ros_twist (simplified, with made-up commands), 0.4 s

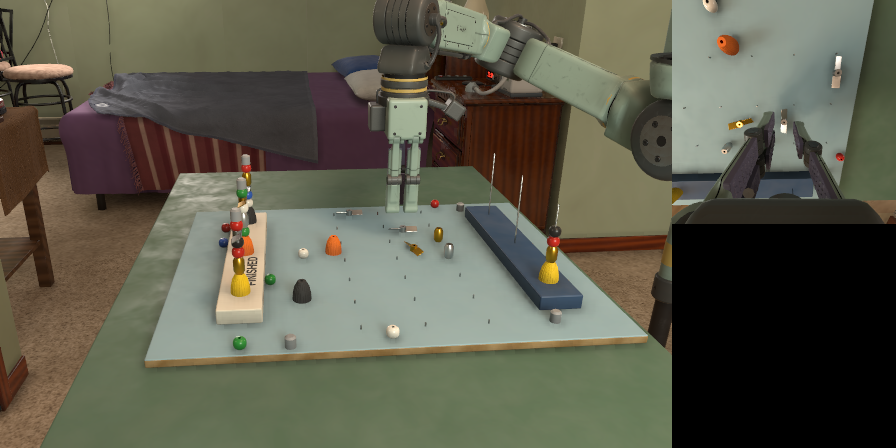R 614 -51 65, 0 0 -100, -2 -100 0, 24. Base. Camera 774 783 355, -7 -93 -37, -100 8 0

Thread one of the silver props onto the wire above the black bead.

twist: {linear: {x: 0.002, y: 0.000, z: -0.006}, angular: {x: 0.00, y: 0.00, z: 0.00}}
gripper: {position: 0.024}
cmd_vel: {linear: {x: 0.000, y: 0.000}, angular: {z: 0.000}}
